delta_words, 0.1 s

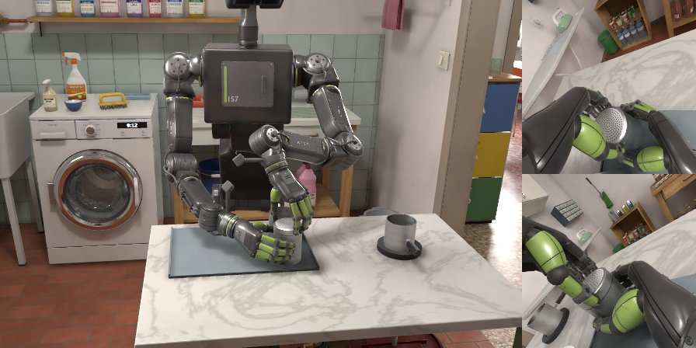R 77 620 1220, 98 19 10, 10 0 -99, 66, tips 15 7 124, 21 88 126, 4 89 126, -13 89 122, -27 87 109. L 73 574 1217, 1 100 2, -65 -1 76, 66, tips 16 -8 125, 21 -88 125, 3 -90 125, -12 -85 121, -28 -86 109. Base. Camera 683, 1 34 94, 100 -2 0

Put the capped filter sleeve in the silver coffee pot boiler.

R right 0 tipaway 0 close 15t500531495i499486500m500488499r500494500l500500500 L away 2 cw 23 close 15t502465493i499522498m501514498r500505500l500501500 B500500500
